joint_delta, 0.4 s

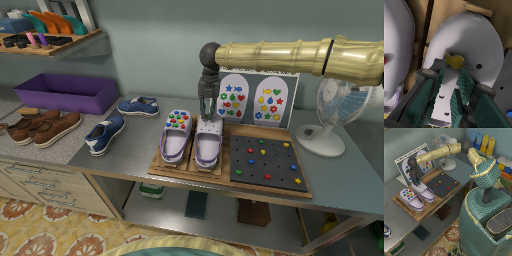R joints 111 7 74 87 -63 -82 -119, 688 199 172, -10 -2 -99, 23 -97 0, 19. Torso joints 659. Base. Camera 127 32 614, 68 29 -67, 39 -92 0

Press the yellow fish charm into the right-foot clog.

R499500498500499502500481 B500500500
